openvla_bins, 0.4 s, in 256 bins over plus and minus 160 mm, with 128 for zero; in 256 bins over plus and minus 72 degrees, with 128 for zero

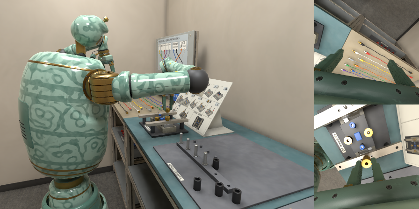R 54 17 1013, 0 97 23, 98 -5 21, 23. L -305 -191 1260, 15 92 36, -65 -18 74, 110. Base. Camera 388, 0 -97 -24

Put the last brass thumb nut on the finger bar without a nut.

101 106 192 128 100 121 1 128 128 128 128 128 128 255 128 128 128
